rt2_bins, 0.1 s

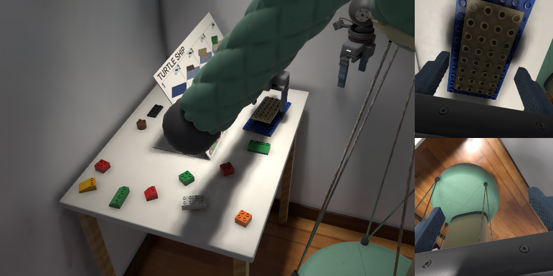R 320 -226 852, 0 0 -100, -1 -100 0, 110. L 499 -51 756, 0 0 -100, -96 -29 0, 86. Base. Camera -154 839 1548, 56 -52 -65, -71 -70 -5

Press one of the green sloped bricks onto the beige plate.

0 128 128 128 128 128 128 0 121 141 132 128 128 131 57 128 128 128
